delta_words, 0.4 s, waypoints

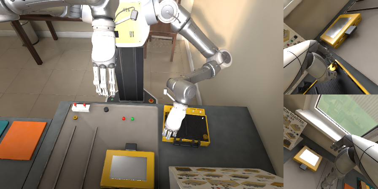R -95 393 393, 0 100 0, -4 0 -100, 104, tips 9 -10 133, 25 112 135, 7 113 135, -11 113 131. L 130 762 395, 0 100 1, 40 -1 92, 27, tips 15 -29 134, 26 -72 136, 7 -72 135, -11 -43 70. Base. Camera 836, 0 77 64, 100 0 0

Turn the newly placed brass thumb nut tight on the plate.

R left 1 near 1 L left 1 down 8 near 1 tipnear 1 ccw 15 tipright 1 close 11t501494500i499503500m500507500r500500501 B500500500
